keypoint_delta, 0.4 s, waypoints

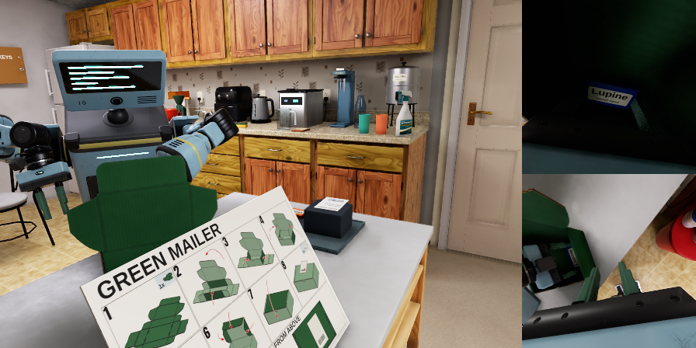R -540 314 876, 27 94 -22, -94 21 -26, 34. L -374 446 882, -35 92 -16, 38 -1 -92, 83. Base. Camera 469, -1 25 97, 100 3 0

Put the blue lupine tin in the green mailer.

R500500500 L500500500506499486494500514 B500500500
